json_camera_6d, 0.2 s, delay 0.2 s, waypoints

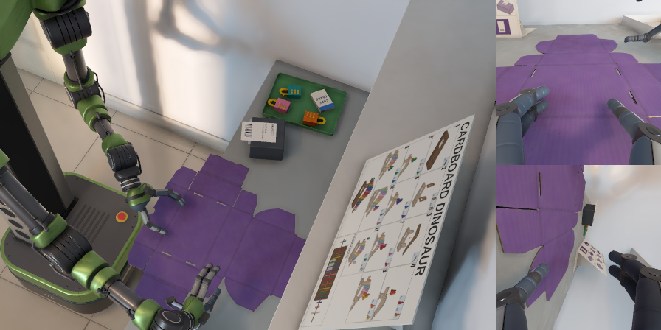R -93 326 1672, 47 -60 64, -8 -75 -65, 88, tips 0 -53 146, 12 52 147, -12 52 147. L -234 158 1837, 80 55 25, -44 81 -40, 86, tips 0 52 146, 12 -51 147, -12 -52 147. Base. Camera 2471, 4 -52 -85
{"right": {"position": [-0.093, 0.326, 1.672], "rotation": [-0.876, -0.258, 0.407, -0.081, -0.754, -0.651], "gripper": 0.088, "thumb": [0.000, -0.053, 0.146], "index": [0.012, 0.052, 0.147], "middle": [-0.012, 0.052, 0.147]}, "left": {"position": [-0.234, 0.158, 1.837], "rotation": [0.417, -0.207, -0.885, -0.438, 0.808, -0.395], "gripper": 0.086, "thumb": [0.000, 0.052, 0.146], "index": [0.012, -0.051, 0.147], "middle": [-0.012, -0.052, 0.147]}, "base": [0.000, 0.000, 0.000]}

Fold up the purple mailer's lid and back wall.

{"right": {"position": [-0.093, 0.331, 1.677], "rotation": [-0.882, -0.224, 0.414, -0.122, -0.740, -0.661], "gripper": 0.089, "thumb": [0.000, -0.054, 0.146], "index": [0.012, 0.052, 0.147], "middle": [-0.012, 0.052, 0.147]}, "left": {"position": [-0.234, 0.158, 1.837], "rotation": [0.425, -0.209, -0.881, -0.442, 0.801, -0.403], "gripper": 0.086, "thumb": [0.000, 0.052, 0.146], "index": [0.012, -0.051, 0.147], "middle": [-0.012, -0.052, 0.147]}, "base": [0.000, 0.000, 0.000]}
